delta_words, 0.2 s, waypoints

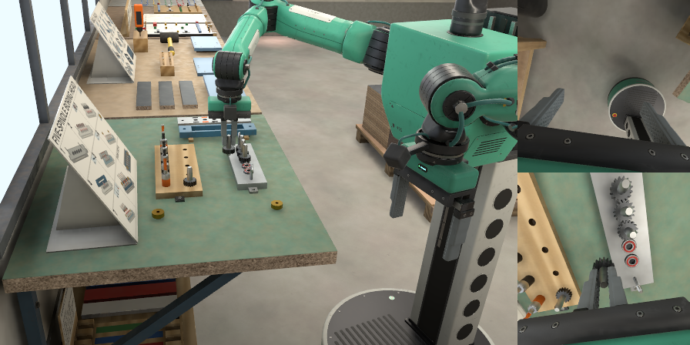R -61 568 1296, 0 100 0, 99 0 12, 13. L 259 417 648, 0 100 0, -42 0 91, 110. Base. Camera 675, 2 46 89, 100 -4 0

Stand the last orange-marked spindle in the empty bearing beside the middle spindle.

R right 37 away 13 ccw 3 close 13 L right 0 tipaway 0 B500500500
